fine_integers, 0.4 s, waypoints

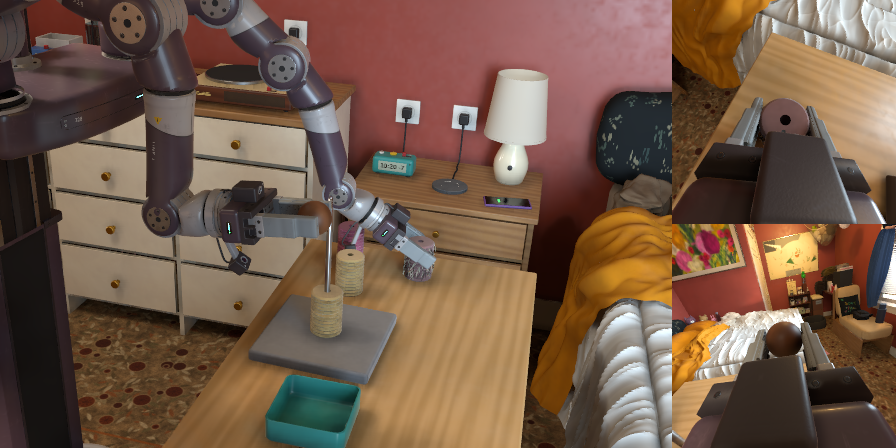R 576 -145 333, 99 8 11, 8 -100 0, 47. L 604 374 55, 78 26 -56, 32 -95 0, 59. Base. Camera 963 -1057 776, -33 85 -41, 92 38 4
57592,-14451,33267,-20542,-908,-22960,4660,60382,37447,5476,-26183,-4248,-13814,5889,0,0,0

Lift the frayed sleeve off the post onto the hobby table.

57667,-14385,33255,-20544,-904,-22956,3661,60415,37418,5341,-26175,-4225,-13815,9389,-2,4,1
